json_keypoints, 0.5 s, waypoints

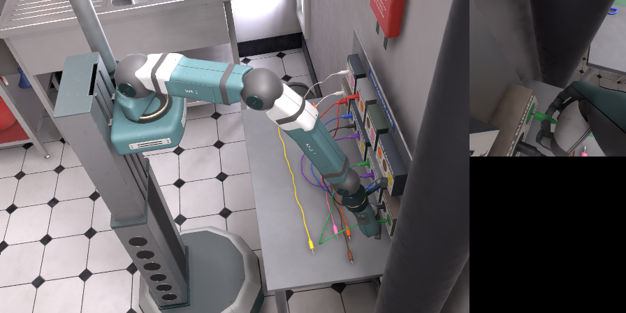R 663 -251 107, 49 43 -76, -8 -85 -53, 1, tips 18 35 106, 19 57 108, 7 45 63. Camera 326 -975 1359, -4 64 -76, 99 -9 -13
{"arm": {"points": [604.1, -302.7, 197.7, 664.0, -242.4, 112.4, 662.4, -260.2, 101.3], "thumb": [17.5, 34.7, 106.0], "index": [18.6, 56.7, 107.5], "middle": [6.5, 44.8, 63.0]}}

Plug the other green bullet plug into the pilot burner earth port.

{"arm": {"points": [618.2, -301.5, 200.0, 678.0, -241.4, 114.5, 676.5, -258.5, 103.8], "thumb": [21.7, 61.9, 86.9], "index": [24.5, 32.7, 88.5], "middle": [6.5, 44.8, 62.8]}}
